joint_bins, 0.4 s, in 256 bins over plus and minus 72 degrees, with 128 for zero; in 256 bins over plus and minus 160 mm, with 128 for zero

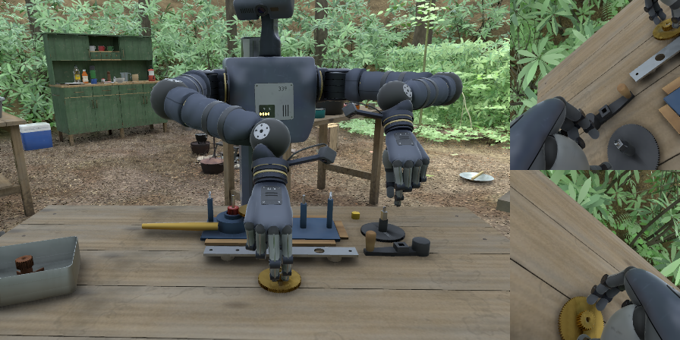R joints 90 18 -102 58 63 -60 64, 744 -135 30, 0 0 -100, 98 -21 0, 38, tips 15 20 124, 24 73 125, 7 73 125, -10 40 66, -21 39 59. L joints 90 43 -90 101 -119 65 -128, 606 147 84, 0 0 -100, -98 21 0, 19, tips 15 -23 125, 15 -71 126, 6 -43 74, -10 -40 66, -22 -39 60. Torso joints 582. Base. Camera 1305 -274 360, -95 17 -27, 18 98 -1

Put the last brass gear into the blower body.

127 128 128 127 127 129 128 5 128 137 128 128 118 128 128 118 128 128 128 128 128 128 128 128 128 128 128 128 128 128 52 128 128 128 128 128 128 128 128 128 128 128 128 128 128 128 128 128 128 128
